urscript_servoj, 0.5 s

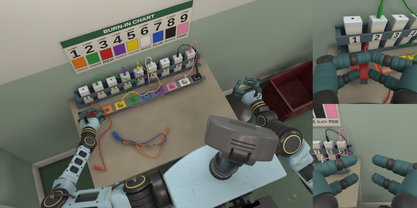R joints -49 27 16 125 53 7 68, 420 -362 978, 100 0 -8, 1 -100 0, 21, tips 19 -19 109, 19 19 109, -19 19 109, -19 -19 109. L joints 37 72 -75 99 131 15 38, 562 323 907, 87 -25 -42, -25 -97 7, 0, tips 19 13 107, 19 2 105, -19 -15 110, -19 12 110. Torso joints 772. Base. Camera -37 220 2125, 39 -14 -91, -37 -93 -1
servoj([-0.8554, 0.4638, 0.2748, 2.1732, 0.9169, 0.1291, 1.1785]) # right
rq_move(207) # right
set_thumb([0.019, -0.019, 0.109]) # right
set_index([0.019, 0.019, 0.109]) # right
set_middle([-0.019, 0.019, 0.109]) # right
set_ring([-0.019, -0.019, 0.109]) # right
servoj([0.6383, 1.2512, -1.3114, 1.7194, 2.2800, 0.2688, 0.6596]) # left
rq_move(255) # left
set_thumb([0.019, 0.013, 0.107]) # left
set_index([0.019, 0.002, 0.105]) # left
set_middle([-0.019, -0.015, 0.110]) # left
set_ring([-0.019, 0.012, 0.110]) # left
set_torso([0.772])
set_base([0.000, 0.000, 0.0000])

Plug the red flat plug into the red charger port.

servoj([-0.8522, 0.4623, 0.2743, 2.1716, 0.9170, 0.1257, 1.1777]) # right
servoj([0.4974, 1.4085, -1.0471, 1.8857, 1.8047, -0.4339, 1.0383]) # left
set_thumb([0.019, 0.010, 0.105]) # left
set_index([0.019, 0.005, 0.102]) # left
set_middle([-0.019, -0.003, 0.102]) # left
set_ring([-0.019, 0.000, 0.101]) # left
set_base([0.000, 0.000, -0.0001])
